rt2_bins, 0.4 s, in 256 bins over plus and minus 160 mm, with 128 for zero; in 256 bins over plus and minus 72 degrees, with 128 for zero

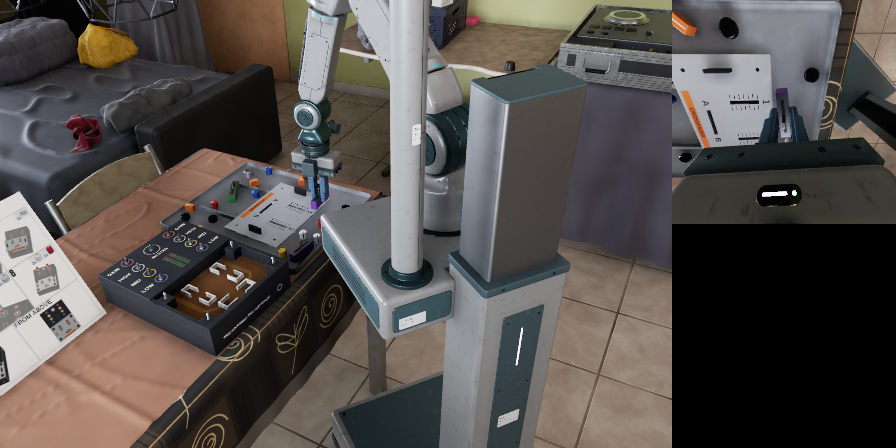R 417 135 71, 1 -1 -100, -74 -67 0, 15. Base. Camera -800 527 842, 78 -28 -56, -37 -93 -6

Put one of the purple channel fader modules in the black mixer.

0 84 198 148 128 128 176 255 128 128 128
